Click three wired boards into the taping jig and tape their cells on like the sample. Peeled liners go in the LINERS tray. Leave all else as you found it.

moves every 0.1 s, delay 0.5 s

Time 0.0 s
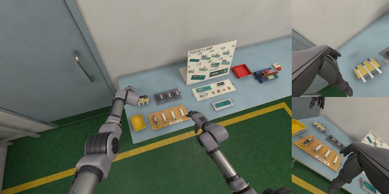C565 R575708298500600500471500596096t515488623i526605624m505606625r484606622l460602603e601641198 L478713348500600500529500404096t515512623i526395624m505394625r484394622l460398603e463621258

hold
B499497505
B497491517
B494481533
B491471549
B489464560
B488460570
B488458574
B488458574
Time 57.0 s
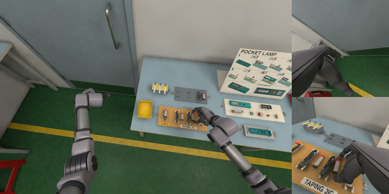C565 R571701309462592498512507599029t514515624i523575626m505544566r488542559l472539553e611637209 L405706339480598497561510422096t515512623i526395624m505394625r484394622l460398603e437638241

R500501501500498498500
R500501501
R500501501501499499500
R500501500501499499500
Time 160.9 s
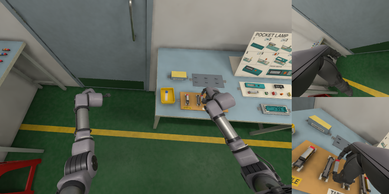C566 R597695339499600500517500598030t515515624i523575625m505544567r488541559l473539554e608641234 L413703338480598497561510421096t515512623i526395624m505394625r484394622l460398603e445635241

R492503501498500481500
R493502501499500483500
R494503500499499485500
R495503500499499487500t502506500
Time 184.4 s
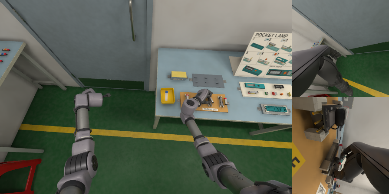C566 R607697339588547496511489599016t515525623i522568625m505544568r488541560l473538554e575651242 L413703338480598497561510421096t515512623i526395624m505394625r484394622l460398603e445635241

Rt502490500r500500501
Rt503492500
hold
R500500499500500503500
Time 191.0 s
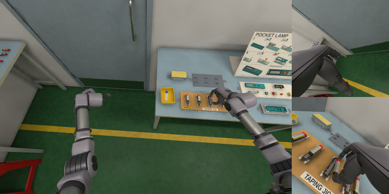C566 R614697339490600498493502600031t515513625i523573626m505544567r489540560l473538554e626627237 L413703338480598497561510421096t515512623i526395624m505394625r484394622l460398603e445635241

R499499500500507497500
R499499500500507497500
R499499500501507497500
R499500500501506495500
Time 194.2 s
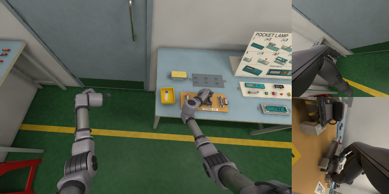C566 R608696339588547496510489599031t514512625i523573626m505544567r488541559l473538554e576651241 L413703338480598497561510421096t515512623i526395624m505394625r484394622l460398603e445635241

hold
Rt500499500i500501500
Rt500499500i500501500
Rt500497500i500503500
Rt501495500i501508500m500500502r500500502l500500502
Ri501508500m500500505r500499504l500499504
Rm500500506r500499505l500499504
Rm500500505r500499505l500499503
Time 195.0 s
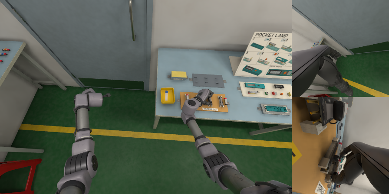C566 R608696339588547496510489599033t514511624i523574626m505544567r488541559l473538554e577651241 L413703338480598497561510421096t515512623i526395624m505394625r484394622l460398603e445635241

R500500499500500502500r500500503l500500502
R500499499500500505500r500500502
R501499500501500509500t501500500m500500501l500500501
R502498500501500511500
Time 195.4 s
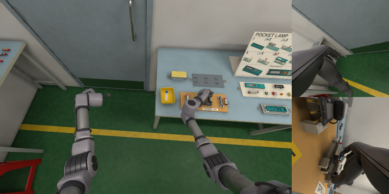C566 R608696339588547496510489599040t514507624i524581626m505544569r489541561l473538555e577651241 L413703338480598497561510421096t515512623i526395624m505394625r484394622l460398603e445635241

R503497500501501515500t500501500
R503497500501501517500t500502500
R503497500501500519500t500501500
R503497499501500518500t500501500
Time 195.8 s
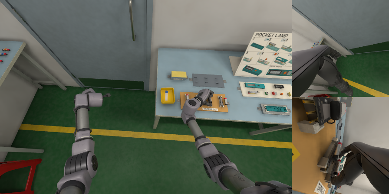C566 R608696339587550496511489599043t515506624i524583626m505544573r489540565l473538559e577651240 L413703338480598497561510421096t515512623i526395624m505394625r484394622l460398603e445635241

R504497499501500518500t500501500
R504498500501500518500t500502500
R503498500501500519500t500503500
R503498499501500519500
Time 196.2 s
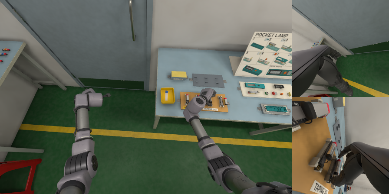C566 R609696339575566496513490599042t515506624i524583626m505543574r489540566l473537559e582651238 L413703338480598497561510421096t515512623i526395624m505394625r484394622l460398603e445635241

R504498499501501519500
R504499499501501519500
R504498500502500519500
R504499500502500518500
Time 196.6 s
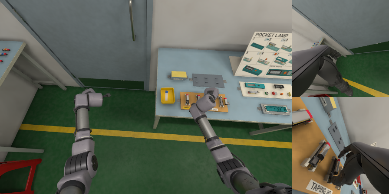C566 R609696339555583497515493599041t515507624i524583626m505543574r489540566l473537559e590649236 L413703338480598497561510421096t515512623i526395624m505394625r484394622l460398603e445635241

R504499499501500518500
R503499500501500518500
R503499500501500515500
R503499500501500512500
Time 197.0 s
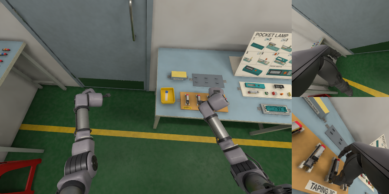C566 R610696339531595498517496598039t515509624i524583626m505543574r489540566l473537559e602645235 L413703338480598497561510421096t515512623i526395624m505394625r484394622l460398603e445635241

R502500499500500509500
R502500499500500506500
hold
R500500500
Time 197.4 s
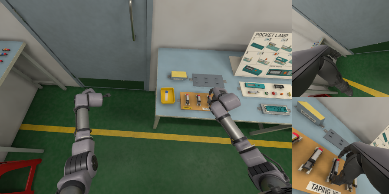C566 R610695339506600500518499598039t515510624i524583626m505543574r489540566l473537559e615637234 L413703338480598497561510421096t515512623i526395624m505394625r484394622l460398603e445635241

hold
hold
hold
R501501500500499501500
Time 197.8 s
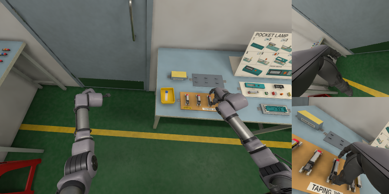C566 R611695338493600500518501598039t515510624i524583626m505543574r489540566l473537559e621633234 L413703338480598497561510421096t515512623i526395624m505394625r484394622l460398603e445635241

R502501501500497501500
R502501501501496500500
R502501501501497500500
R502502500500497500500
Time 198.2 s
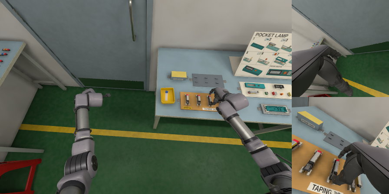C566 R611695338492600500518501598039t515510624i524583626m505543574r489540566l473537559e621633234 L413703338480598497561510421096t515512623i526395624m505394625r484394622l460398603e445635241

R502501500500497500500
R501500501
hold
hold
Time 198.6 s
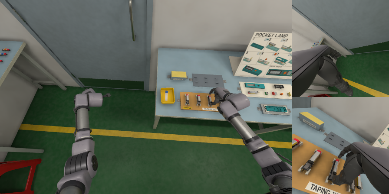C566 R611696339491600501514500599039t515510624i524583626m505543574r489540566l473537559e622632234 L413703338480598497561510421096t515512623i526395624m505394625r484394622l460398603e445635241

Ri500499500
Rt500503500i500496500
hold
Rt500504500i500495500
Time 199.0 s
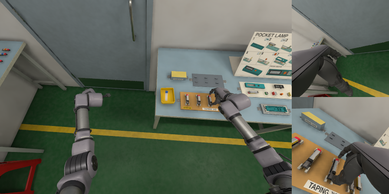C566 R612696339491600501511500599039t515510624i524583626m505543574r489540566l473537559e623631234 L413703338480598497561510421096t515512623i526395624m505394625r484394622l460398603e445635241

Rt500503500i500495500
Rt500498500i499495500
Ri499494500
Rt500498500i499494500
Ri499494500
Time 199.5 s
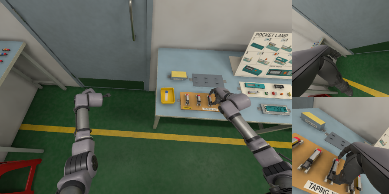C566 R612696339491600501511500599035t515512624i523580626m505543574r489540566l473537559e622631234 L413703338480598497561510421096t515512623i526395624m505394625r484394622l460398603e445635241

Rt501505500i500496499m500500499
Rt501508500i500496499m500500497r500500497l500500498
Rt501509500
Rt500509500i499494499m500500497r500500497l500500497
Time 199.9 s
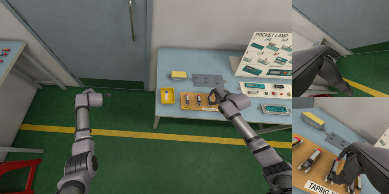C566 R612696339491600501511500599033t515510624i523574626m505543574r489540566l473537559e622631234 L413703338480598497561510421096t515512623i526395624m505394625r484394622l460398603e445635241

Rm500500497r500500497
Rt500507500m500500497l500500498
hold
R500500500500501498500t501507499m500500497r500501498l500501498
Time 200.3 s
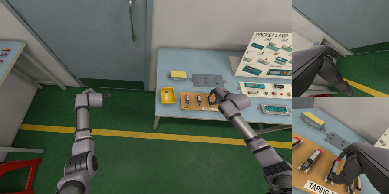C566 R612696339491600501511500599032t515511624i523572626m505544572r489540564l473537558e622631234 L413703338480598497561510421096t515512623i526395624m505394625r484394622l460398603e445635241

R499499500500502496500
R498499500499504495500
R498498500499504495500
R498498500500504494500
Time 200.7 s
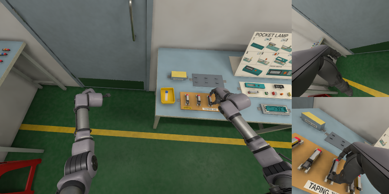C566 R612696339491600501511500599031t514512625i523572626m505544569r489540561l473537556e622631234 L413703338480598497561510421096t515512623i526395624m505394625r484394622l460398603e445635241

R498498500500503492500
R497499500499502490500
R497500500499500487500
R496501500499500484500
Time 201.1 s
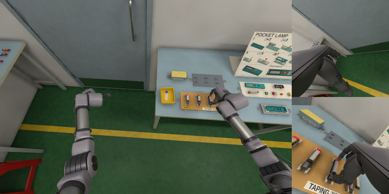C566 R612696339497600500515500599031t514512624i523572626m505544566r488541559l473538554e620633234 L413703338480598497561510421096t515512623i526395624m505394625r484394622l460398603e445635241

R496501500499500482500
R495501500499500481500
R495500500499500481500
R496501500498500481500
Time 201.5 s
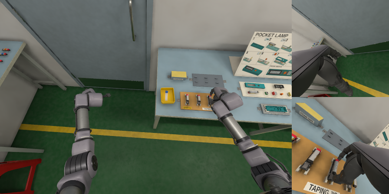C566 R611695339509600500518499598031t514512624i523572626m505544566r488541559l473538554e615637234 L413703338480598497561510421096t515512623i526395624m505394625r484394622l460398603e445635241

R496501500498500481500
R496502500499500482500
R496502500499500483500
R496501500499500485500
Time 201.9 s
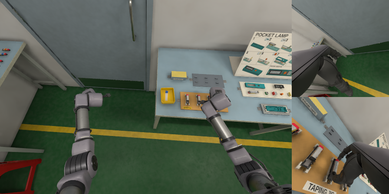C566 R610695339533594499517495598031t514512624i523572626m505544566r488541559l473538554e604644235 L413703338480598497561510421096t515512623i526395624m505394625r484394622l460398603e445635241

R497500501499500487500t502507500r500501499l500501499
R498501500500500491500
R499501500500500494500
hold
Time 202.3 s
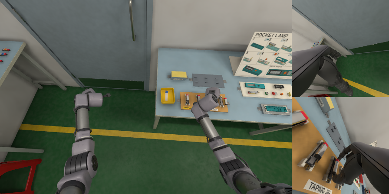C566 R610695339556583497516493598031t514512624i523572626m505544566r488541559l473538554e591649236 L413703338480598497561510421096t515512623i526395624m505394625r484394622l460398603e445635241

hold
hold
hold
hold
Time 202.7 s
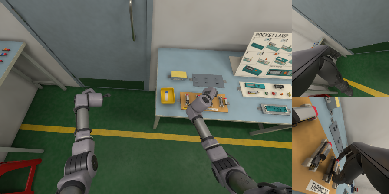C566 R609695339569572497514491599031t515512624i523572626m505544566r488542558l473539553e585650237 L413703338480598497561510421096t515512623i526395624m505394625r484394622l460398603e445635241

R501501501
R502501502
R502501502
R501502501t500505500i499495499
Rt500502500i500498500
Rt500499500i500501500
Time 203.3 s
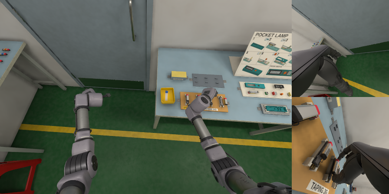C566 R609695339570571496514491599031t515512624i523572626m505544566r488542558l472539553e584651237 L413703338480598497561510421096t515512623i526395624m505394625r484394622l460398603e445635241

hold
Ri500501500
Rt500499500i500501500
R500500500500499500500t500497500i500503500
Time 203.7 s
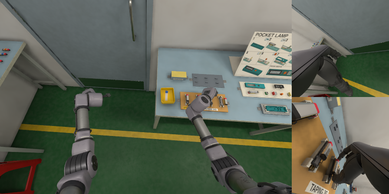C566 R610695339570571496514491599031t515512624i523572626m505544566r488542558l472539553e584650238 L413703338480598497561510421096t515512623i526395624m505394625r484394622l460398603e445635241

Rt501494500i501508500m500500502r500499502l500499502
Rt501496500i501509500m500500505r500499505l500499504
Rt500499500m500500506r500499505l500499504
Ri500502500m500500505r500499505l500499504
Rt500503500m500500503
Rt500503500m500500502
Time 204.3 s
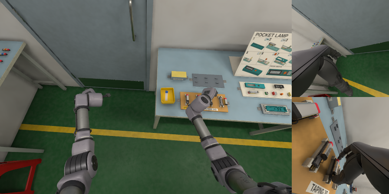C566 R609696339570571497514491599035t515510625i523575626m505544566r488542558l472539553e584650238 L413703338480598497561510421096t515512623i526395624m505394625r484394622l460398603e445635241

Rr500500501l500500501
hold
R500499500
R500494500
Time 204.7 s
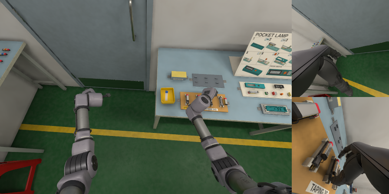C566 R610696339570571497513491599042t515507624i524583626m505543573r489540564l473538558e584650238 L413703338480598497561510421096t515512623i526395624m505394625r484394622l460398603e445635241

R501489499500500502500
R501490498500501505500
R502495496500501507500
R501499496501500509500
R501499495501500509500
R502499495501500510500
